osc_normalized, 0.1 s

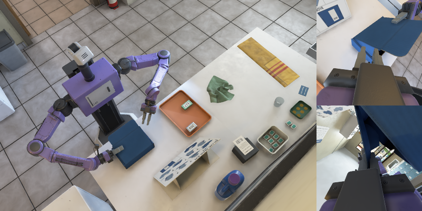R 478 -110 137, 11 98 -15, -58 -6 -81, 10. L 464 111 184, 40 -68 -62, -81 -58 10, 21. Base. Camera 1125 -175 1637, -42 26 -87, 63 77 -8

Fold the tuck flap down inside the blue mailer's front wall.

[0.000, 0.000, 0.000, 0.000, 0.000, 0.000, 0.99, -0.026, -0.064, 0.050, -0.033, 0.136, 0.153, 0.67, 0.000, 0.000, 0.000]
